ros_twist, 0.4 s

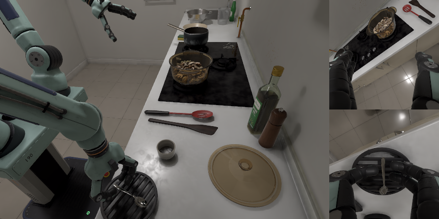R 576 -230 24, 13 -6 -99, 43 90 1, 24, tips 0 -24 159, 15 23 160, -15 23 161. L 370 503 309, 74 0 -67, -37 -83 -41, 152, tips 0 92 177, 15 -91 178, -15 -91 178. Camera 807 -479 581, -18 74 -64, 98 19 -6

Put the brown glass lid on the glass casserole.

right_twist: {linear: {x: 0.000, y: 0.000, z: 0.139}, angular: {x: 0.00, y: 0.00, z: 0.00}}
right_gripper: {position: 0.024}
right_thumb: {thumb_x: 0.000, thumb_y: 0.000, thumb_z: 0.000}
right_index: {index_x: 0.000, index_y: 0.000, index_z: 0.000}
right_middle: {middle_x: 0.000, middle_y: 0.000, middle_z: 0.000}
left_twist: {linear: {x: 0.000, y: 0.000, z: 0.000}, angular: {x: 0.00, y: 0.00, z: 0.00}}
left_gripper: {position: 0.152}
left_thumb: {thumb_x: 0.000, thumb_y: 0.000, thumb_z: 0.000}
left_index: {index_x: 0.000, index_y: 0.000, index_z: 0.000}
left_middle: {middle_x: 0.000, middle_y: 0.000, middle_z: 0.000}
